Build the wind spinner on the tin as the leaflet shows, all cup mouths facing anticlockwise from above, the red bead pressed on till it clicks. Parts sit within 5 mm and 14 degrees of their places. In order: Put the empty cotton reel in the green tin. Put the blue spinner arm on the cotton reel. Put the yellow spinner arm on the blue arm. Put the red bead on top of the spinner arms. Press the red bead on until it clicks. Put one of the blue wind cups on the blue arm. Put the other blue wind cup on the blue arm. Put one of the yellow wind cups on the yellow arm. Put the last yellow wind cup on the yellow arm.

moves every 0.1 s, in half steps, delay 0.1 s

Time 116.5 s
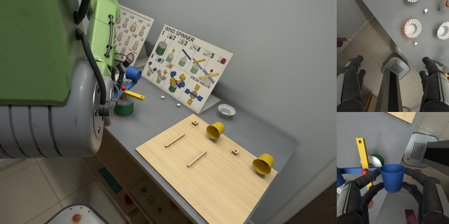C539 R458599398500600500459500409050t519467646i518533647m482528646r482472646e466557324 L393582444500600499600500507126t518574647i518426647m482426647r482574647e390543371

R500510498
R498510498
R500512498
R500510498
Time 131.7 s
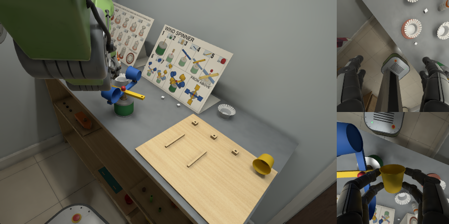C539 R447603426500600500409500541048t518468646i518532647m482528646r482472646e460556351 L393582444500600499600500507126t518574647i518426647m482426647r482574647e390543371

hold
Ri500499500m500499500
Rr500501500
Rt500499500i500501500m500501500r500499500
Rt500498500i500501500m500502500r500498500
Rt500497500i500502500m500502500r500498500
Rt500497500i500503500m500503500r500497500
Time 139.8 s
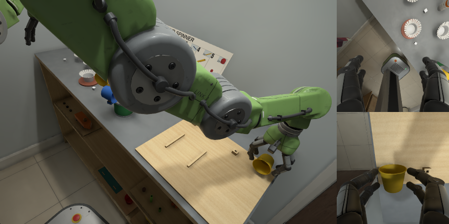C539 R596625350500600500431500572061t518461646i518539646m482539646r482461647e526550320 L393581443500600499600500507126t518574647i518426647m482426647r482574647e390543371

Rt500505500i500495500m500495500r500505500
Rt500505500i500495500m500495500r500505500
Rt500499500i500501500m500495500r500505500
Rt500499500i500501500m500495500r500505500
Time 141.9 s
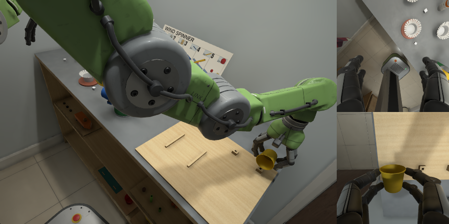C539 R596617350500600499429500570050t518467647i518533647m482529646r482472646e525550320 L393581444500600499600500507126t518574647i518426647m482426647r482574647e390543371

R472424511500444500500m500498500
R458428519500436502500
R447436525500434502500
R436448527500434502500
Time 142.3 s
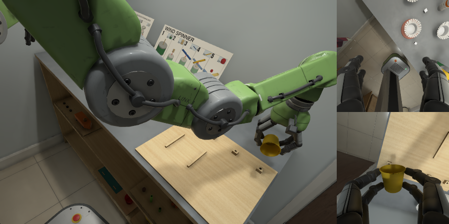C539 R591602352501600500408501538050t518467647i518533647m482529646r482472646e521550320 L393581443500600499600500507126t518574647i518426647m482426647r482574647e390543371

R429460532500434502500
R425472535500436502500
R421482535500436502500
R419490534500434502500t500501499
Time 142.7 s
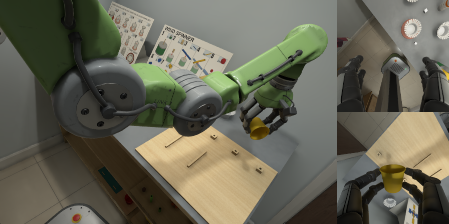C539 R576592359501600501400501490049t518467647i518533647m482528646r482472646e511550321 L393581444500600499600500507126t518574647i518426647m482426647r482574647e390543371

R418494536500434502500
R420496537500434502500
R421498535500436502500
R421498535500436502500
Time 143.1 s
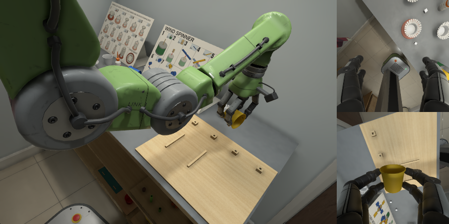C539 R559591367501600501417501444049t518468646i518533647m482528646r482472646e501551322 L393581444500600499600500507126t518574647i518426647m482426647r482574647e390543371

R421498535500436500500
R421498535500436500500
R421498535500436502500
R423498535500436502500
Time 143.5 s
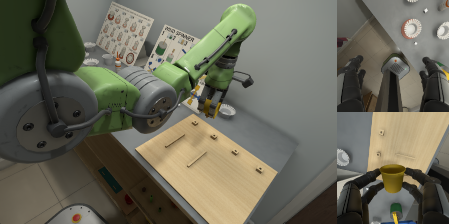C539 R542591375501600500454501411049t518468646i518533647m482528646r482472646e491551321 L393581444500600499600500507126t518574647i518426647m482426647r482574647e390543371

R423498535500436502500
R423498535500436502500
R421498535502436502500
R421496535502438502500
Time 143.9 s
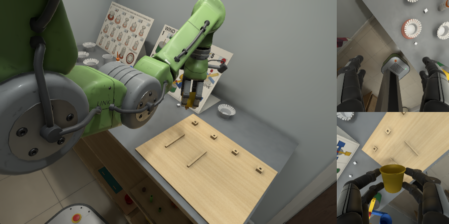C539 R525590384500600500501500400049t518468646i518533647m482528646r482472646e485549321 L393582444500600499600500507126t518574647i518426647m482426647r482574647e390543371

R423498535500438500500
R423498535502436500500
R423498533502436502500
R423498533500438502500
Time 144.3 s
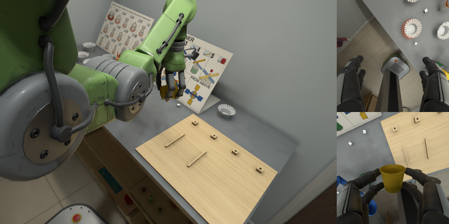C539 R507590392501600500548500412049t518468646i518533647m482528646r482472646e480547323 L393582444500600499600500507126t518574647i518426647m482426647r482574647e390543371

R423500535500438500500
R423502535502438500500
R430506530502442502500
R454514518502464502500
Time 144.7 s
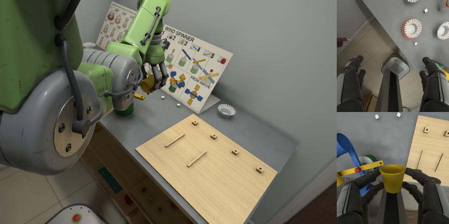C539 R490590400501600500583499445049t518468646i518533647m482528646r482472646e475545327 L393582444500600499600500507126t518574647i518426647m482426647r482574647e390543371

R476522508502486502500
R494514501
R500504498
hold
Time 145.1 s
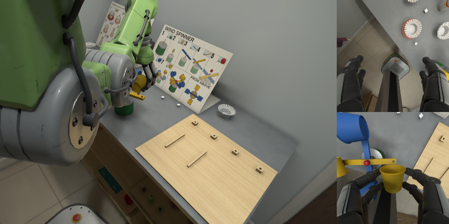C539 R483594404500600500592500460049t518468646i518533647m482528646r482472646e474546328 L393582444500600499600500507126t518574647i518426647m482426647r482574647e390543371

hold
hold
hold
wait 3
R503500494
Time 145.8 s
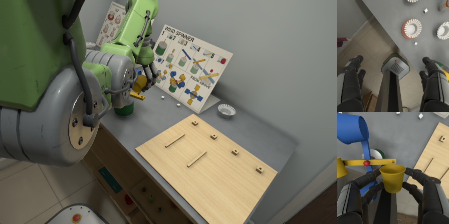C539 R484594404500600500591501460049t518468646i518533647m482528646r482472646e474547328 L393582444500600499600500507126t518574647i518426647m482426647r482574647e390543371

hold
hold
hold
R510506514
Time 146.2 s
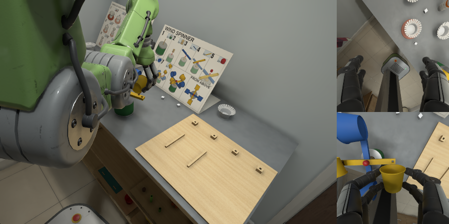C539 R484594403499600500591501460049t518468646i518533647m482528646r482472646e474547328 L393582444500600499600500507126t518574647i518426647m482426647r482574647e390543371

R517514527
R514518523
R508520514
R503516505502498498500
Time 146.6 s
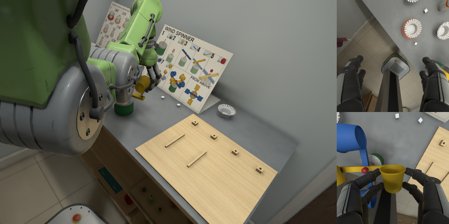C539 R487598408499600500591500460049t518468646i518533647m482528646r482472646e475547332 L393582444500600499600500507126t518574647i518426647m482426647r482574647e390543371

R500512498
R501510496
R501512496
R500512498
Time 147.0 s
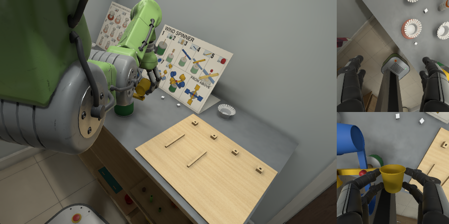C539 R487601408500600500592500460049t518468646i518533647m482528646r482472646e475548333 L393581444500600499600500507126t518574647i518426647m482426647r482574647e390543371

R500510498
R500506498
hold
hold
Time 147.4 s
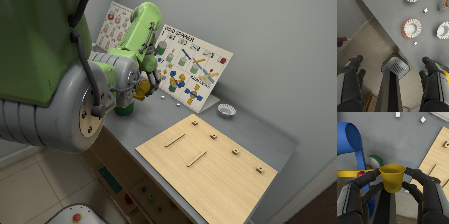C539 R487603409500600501592500460049t518468646i518533647m482528646r482472646e475550332 L393582444500600499600500507126t518574647i518426647m482426647r482574647e390543371

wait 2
Ri500499500m500499500r500501500
Rt500499500i500501500m500501500r500499500
hold
Rt500498500i500502500m500502500r500498500
Rt500497500i500503500m500503500r500497500
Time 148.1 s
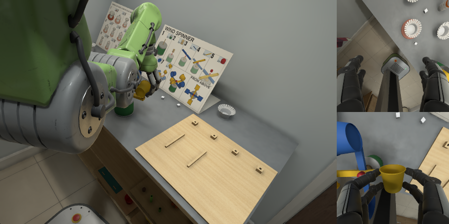C539 R487603409500600501592500460051t518467646i518534647m482529646r482471646e475550332 L393582444500600499600500507126t518574647i518426647m482426647r482574647e390543371

Rt500494500i500506500m500507500r500494500
Rt500489500i500510500m500513500r500486500
Ri500509500m500513500r500487500
Rt500495501
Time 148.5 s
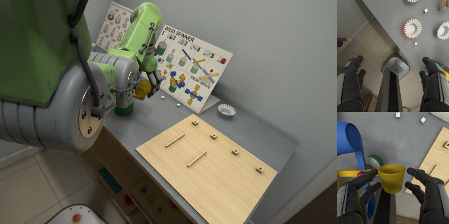C539 R487603409500600501592500460068t518458646i518541647m482539647r482461647e475550332 L393582444500600499600500507126t518574647i518426647m482426647r482574647e390543371

hold
hold
R500496498
R500478498
R501456496
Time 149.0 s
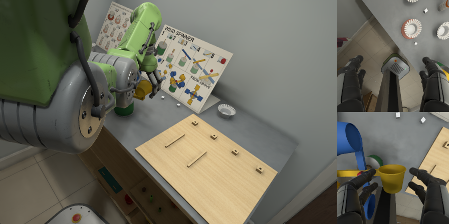C539 R487603409500600501592500460074t518455647i518545647m482545646r482456646e475549332 L393582444500600499600500507126t518574647i518426647m482426647r482574647e390543371

R501428494
R502408488
R509416459
R517438426
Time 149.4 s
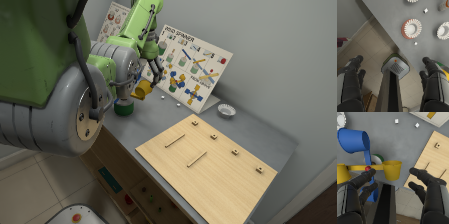C539 R487588408500600501592500460074t518455647i518545647m482545646r482456646e475543333 L393582444500600499600500507126t518574647i518426647m482426647r482574647e390543371

R523466405
R524488399e495504424
R521498414e494516440 Le500500502
R515500440
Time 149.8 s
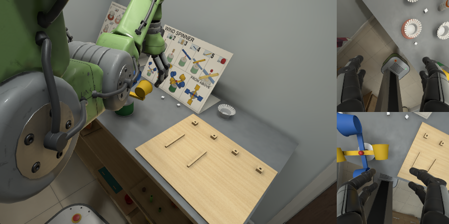C539 R491580390500600502592501460074t518455647i518545647m482545646r482456646e474541317 L393581444500600499600500507126t518574647i518426647m482426647r482574647e390543371

R508502469
hold
hold
hold
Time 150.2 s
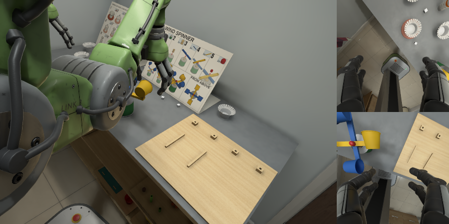C539 R493580382500600501592501460074t518455647i518545647m482545646r482456646e473542311 L393582444500600499600500507126t518574647i518426647m482426647r482574647e390543371

R501498496
hold
hold
hold
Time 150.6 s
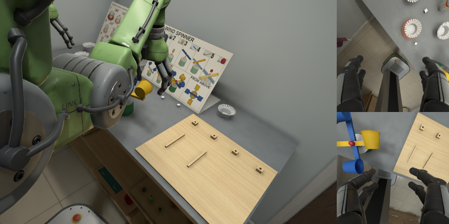C539 R494580382500600501592500460074t518455647i518545647m482545646r482456646e473542311 L393582444500600499600500507126t518574647i518426647m482426647r482574647e390543371

hold
hold
hold
hold
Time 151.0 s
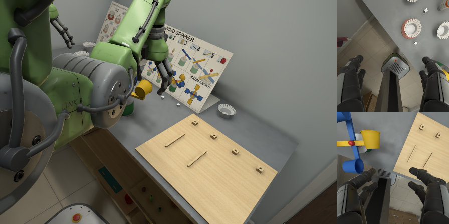C539 R494580382500600501592500460074t518455647i518545647m482545646r482456646e474542311 L393582444500600499600500507126t518574647i518426647m482426647r482574647e390543371

hold
hold
hold
hold
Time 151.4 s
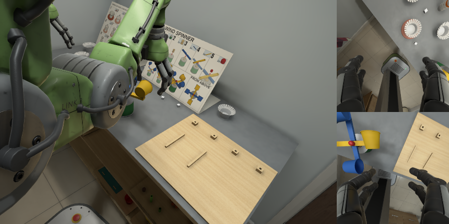C539 R494580382500600501592500460074t518455647i518545647m482545646r482456646e473542311 L393582444500600499600500507126t518574647i518426647m482426647r482574647e390543371

done
